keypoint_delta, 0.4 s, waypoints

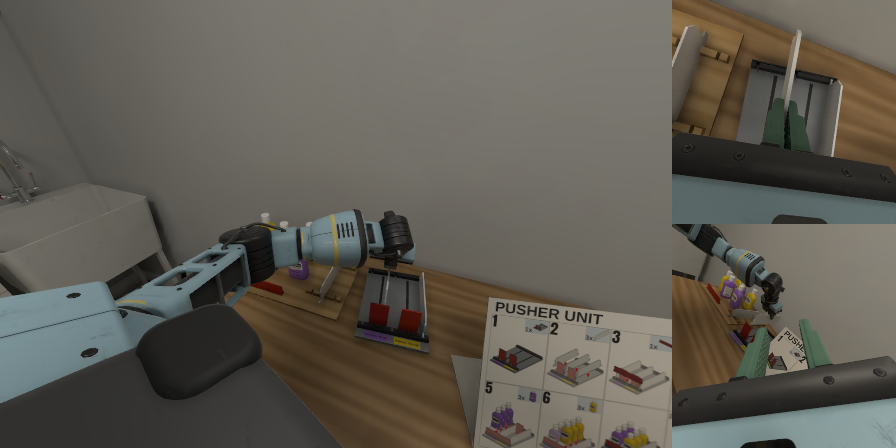R 344 254 34, -41 -1 91, 66 -70 29, 36. L 162 469 563, 16 81 57, 96 0 -26, 3. Base. Head 41 31. Camera 1431, 0 52 85, 100 0 0

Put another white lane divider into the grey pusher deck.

R500500500499500500500500500 L524566487494500502502500499 B500500500
